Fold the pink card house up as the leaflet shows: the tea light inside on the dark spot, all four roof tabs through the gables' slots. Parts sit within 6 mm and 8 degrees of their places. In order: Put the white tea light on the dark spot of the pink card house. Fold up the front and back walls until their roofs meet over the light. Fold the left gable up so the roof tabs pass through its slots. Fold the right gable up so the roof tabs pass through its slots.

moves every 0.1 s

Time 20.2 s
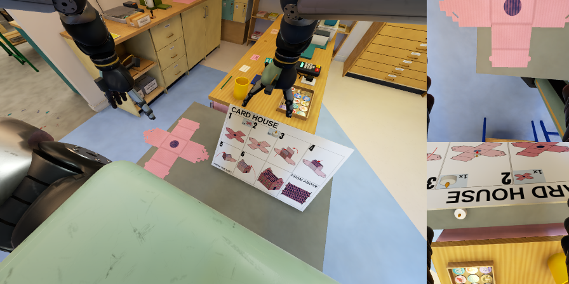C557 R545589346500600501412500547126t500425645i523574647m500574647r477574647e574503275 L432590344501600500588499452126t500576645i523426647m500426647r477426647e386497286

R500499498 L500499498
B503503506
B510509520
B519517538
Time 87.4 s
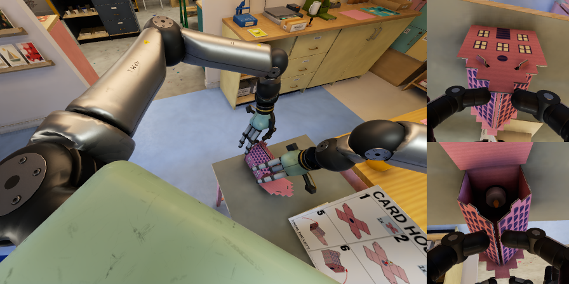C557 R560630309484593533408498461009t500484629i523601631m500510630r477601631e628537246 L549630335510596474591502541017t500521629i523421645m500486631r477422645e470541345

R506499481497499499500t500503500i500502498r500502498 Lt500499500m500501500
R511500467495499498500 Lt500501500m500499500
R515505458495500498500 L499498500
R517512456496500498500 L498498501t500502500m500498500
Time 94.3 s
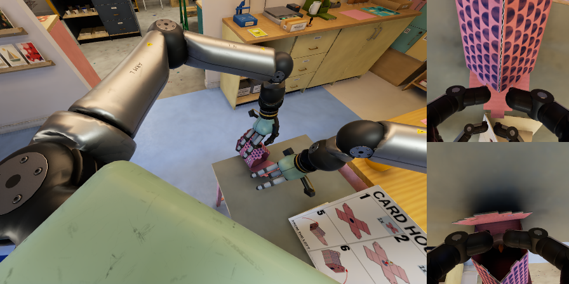C557 R561636306488597523408498460008t500487629i523602629m500512631r477603629e626539251 L550629332510596474591502542012t500516630i523398629m500486632r477398629e471542345

L480482536499500499500e487478500
L479488540498500499500e486486501
L478495541496500498500m500500499e488497502
L478502540494500497500e492504502
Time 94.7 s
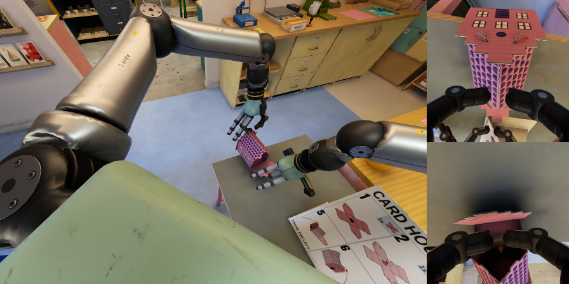C557 R561636306488597523408498460008t500487629i523602629m500512631r477603629e626539251 L543626347512595471591501541013t500516629i523398629m500486631r477398629e464536346

L481514536492499496500
L485526529490499495500
L489535519491500496500
L494540511493500496500
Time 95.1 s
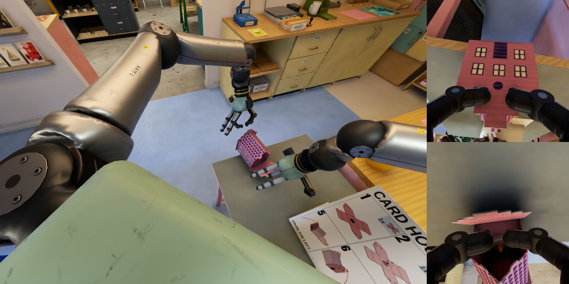C557 R561636306488597523408498460008t500487629i523602629m500512631r477603629e626539251 L536638361518588457591501542012t500516629i523398629m500486630r477398629e465544346

L498539503496500497500
L500533497
L504521490
L507511482
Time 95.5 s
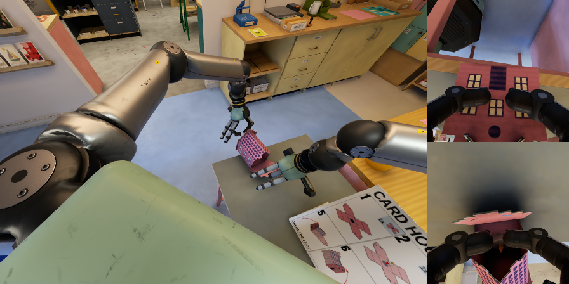C557 R561636305488597523408498460008t500487629i523602629m500512631r477603629e626539251 L537651359520587455591501542012t500516629i523398629m500486630r477398629e468553346

L510505477
L511502474
L512500473
L513499473
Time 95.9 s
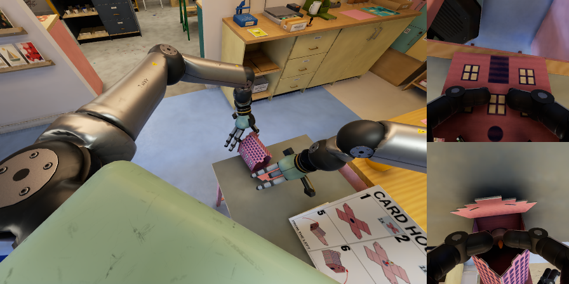C557 R561636306488597523408498460008t500487629i523602629m500512631r477603629e626539251 L542652348520587455591501542012t500516629i523398629m500486630r477398629e466555347

L512499475
L510499478
L507499483
L504499488
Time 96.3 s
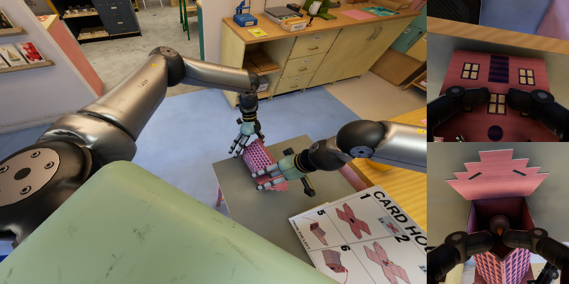C557 R561636306488597523408498460008t500487629i523602629m500512631r477603629e626539251 L546651341520587455591501542012t500516629i523398629m500486630r477398629e466557347

L502499493
hold
hold
R500498496 L499498500
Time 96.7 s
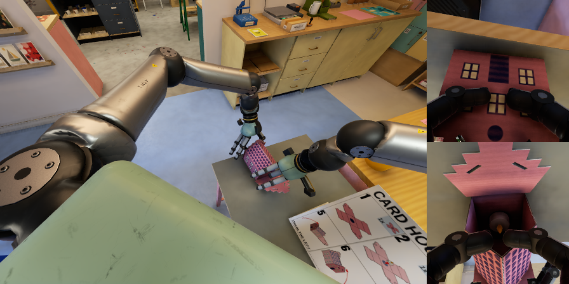C557 R561636305488597523408498460008t500487629i523602629m500512631r477603629e626539251 L547651339520587455591501542012t500516629i523398629m500486630r477398629e466557346

R505493481500501500500 L497494503502500501500
R510489465500502500500 L495487506504500502500
R514497456 L496478505507500504500
R516510455 L497471504511500506500
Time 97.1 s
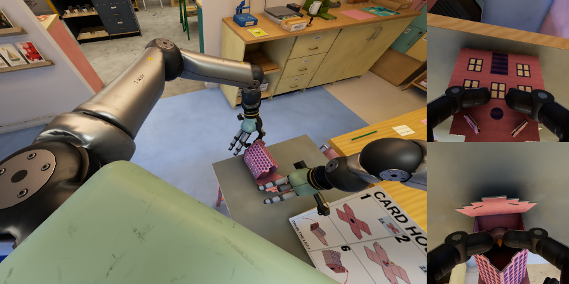C557 R566635291488596524408498462008t500487629i523602629m500512631r477603629e632538240 L545645342517591462591501542012t500516629i523398629m500486630r477398629e466552347

R513519466 L500473500512501506500
R508523479e507513485 L501478497510501505500
R501521495e501511501 L501487494506500503500
R496517506 L501494494
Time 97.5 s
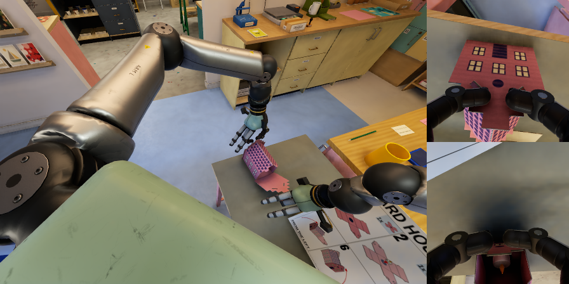C556 R568645284488597523408498462008t500487629i523602629m500512631r477603629e635545233 L546637341511596474591501542012t500516629i523398629m500486630r477398629e467544347

R492506514 L500498495
R490494519
R490487523 L499499498
R489484525
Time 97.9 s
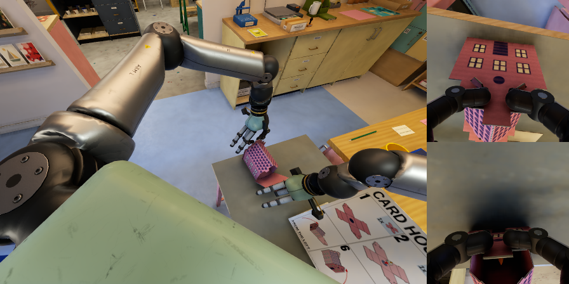C557 R565642293488597523408498462008t500487629i523602629m500512631r477603629e632544241 L546637340511596474591501542012t500516629i523398629m500486630r477398629e468544346

R489485524
R489488523
R491492520
R492493518
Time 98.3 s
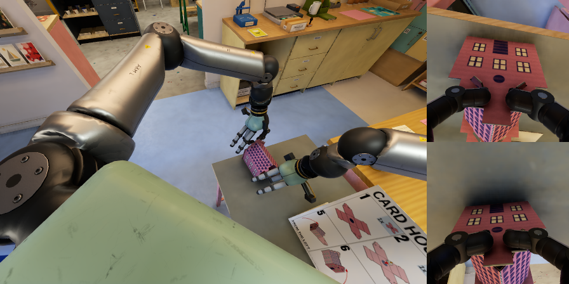C557 R561638303488597523408498462008t500487629i523602629m500512631r477603629e627541249 L546637340511596474591501542012t500516629i523398629m500486630r477398629e468544346

R494495512
R496497507
R498498503
R499499501
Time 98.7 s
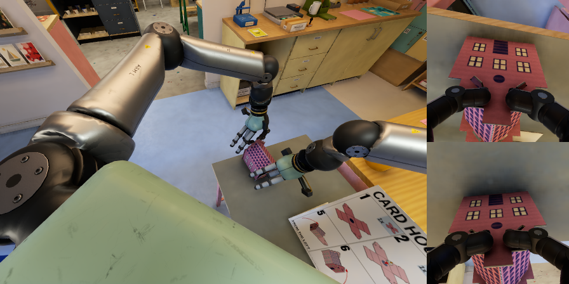C557 R560637306488597523408498462008t500487629i523602629m500512631r477603629e625540252 L546637340511596474591501542012t500516629i523398629m500486630r477398629e468544346

hold
hold
hold
R499499501e497497503
R498499503
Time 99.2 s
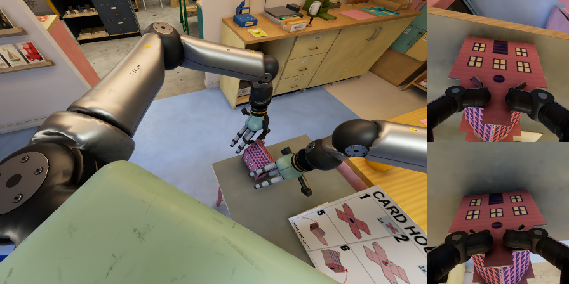C557 R559637307488597523408498462008t500487629i523602629m500512631r477603629e625540253 L546637340511596474591501542012t500516629i523398629m500486630r477398629e468544346

R497499504
R497499504
R498498503
R498498503
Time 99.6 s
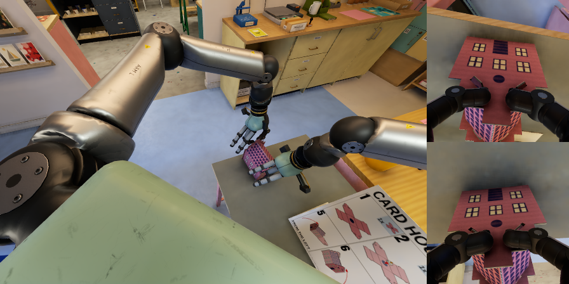C557 R559636309488597523408498462008t500487629i523602629m500512631r477603629e624539254 L546637340511596474591501542012t500516629i523398629m500486630r477398629e468544346

R498499503
R498499503
R498499503
R497499503
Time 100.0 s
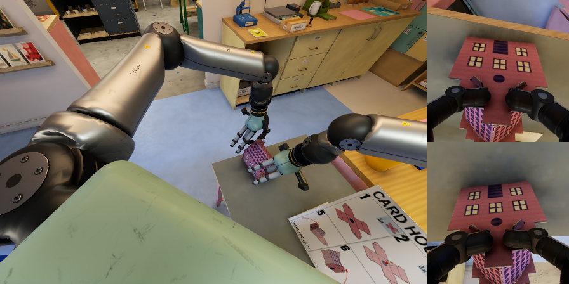C557 R558636310488597523408498462008t500487629i523602629m500512631r477603629e623539255 L546637340511596474591501542012t500516629i523398629m500486630r477398629e468544346

R497499502
R498499502t500500501
hold
hold
hold
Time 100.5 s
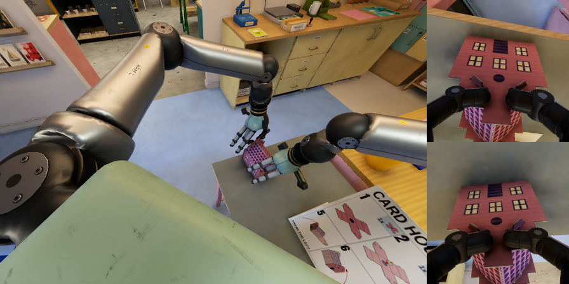C557 R558636311488597523408498462008t500487629i523602629m500512631r477603629e622539256 L546637340511596474591501542012t500516629i523398629m500486630r477398629e468544346

R500499499t500495500m500504500 Lt500504500m500495500
R501498496t500491500m500508500 L500499499t500509501m500490500
R502497492t500485501m500512500 L499499500t500514501m500486501
R503495489t500484501m500511500 L498499502t500513501m500490500
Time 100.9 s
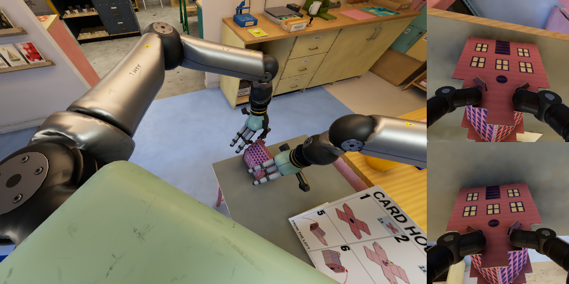C557 R558635309488597523408498462025t500478629i523602629m500520631r477603629e623539254 L546637340511596474591501542030t500524629i523398629m500476631r477398629e468544346

R505489486t500491501m500507500 L496497506t500506500m500496500
R506481484t500497500 L494493510t500501500
R506472484t500501499 L493485513m500501500
R505468485 L493476514
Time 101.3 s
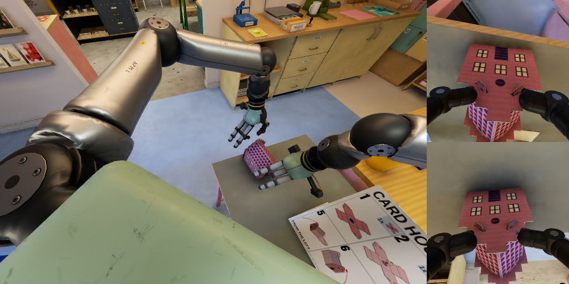C557 R561626303488596524408498462036t500472629i523602629m500525631r477603629e627535248 L544633345511596474591501542036t500528629i523398629m500474631r477398629e466542346

R505467486e504478482 L492468515t500499500e499477496
R504468487 L492463515e500472495
R503475490 L494467512e501474494
R502483494 L495474509e503477494
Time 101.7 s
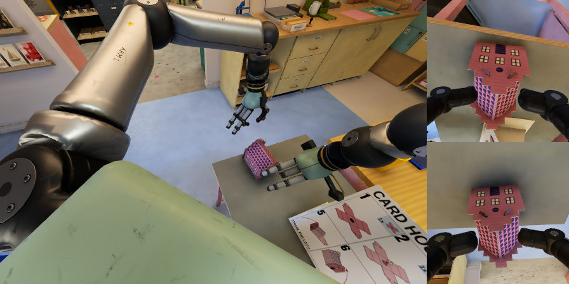C557 R563614298488596524408498462035t500473629i523602629m500525631r477603629e629526240 L541618352511596474591501542035t500527629i523398629m500474630r477398629e465531345

R501492497 L497485505
L499495501
hold
hold
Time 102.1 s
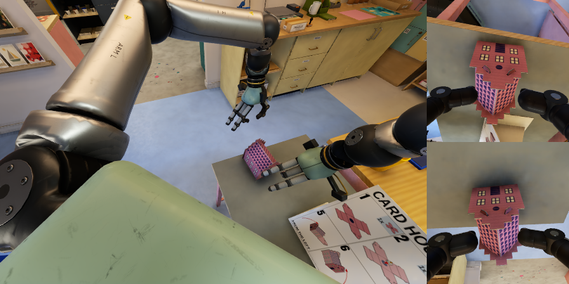C557 R563613298488597523408498462035t500473629i523602629m500525631r477603629e629525239 L541616353511596474591501542035t500527629i523398629m500474630r477398629e464527344

L499499498
hold
hold
R499499499
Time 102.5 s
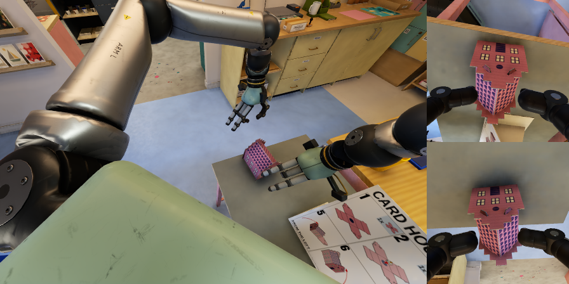C557 R563613297488597523408498462035t500473629i523602629m500525631r477603629e629525239 L541616352511596474591501542035t500527629i523398629m500474630r477398629e464527344

hold
hold
hold
hold
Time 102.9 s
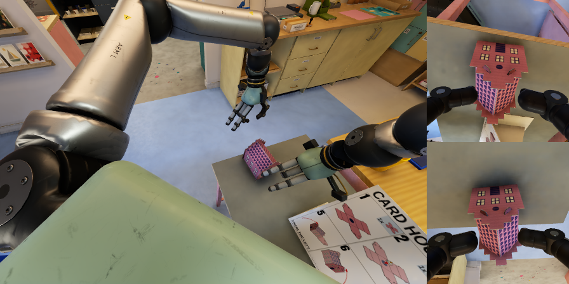C557 R563613297488597523408498462035t500473629i523602629m500525631r477603629e629525239 L541616352511596474591501542035t500527629i523398629m500474630r477398629e464527344

hold
hold
hold
hold
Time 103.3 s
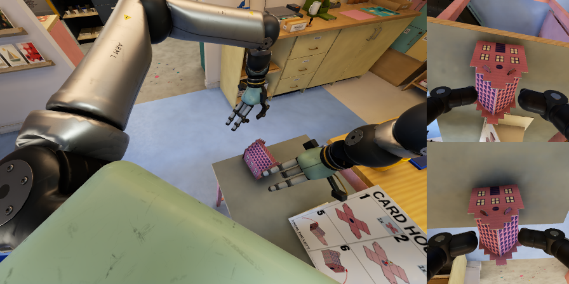C557 R563613297488597523408498462035t500473629i523602629m500525631r477603629e629525239 L541616352511596474591501542035t500527629i523398629m500474630r477398629e464527344

done
